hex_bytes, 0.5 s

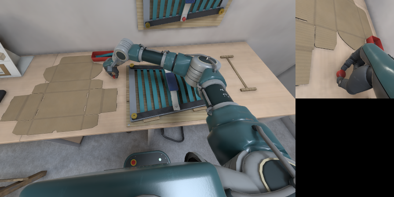R -200 504 442, 0 100 0, -91 0 40, 6, tips 15 32 124, 16 61 125, 7 45 63, -10 41 57, -22 42 52. Base. Head -6 60. Camera 535, 0 87 49, 100 0 0

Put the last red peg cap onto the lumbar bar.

8A030E54E80A80D64FFFF8008008008008008008008008008008008007F98097EE800800800800800
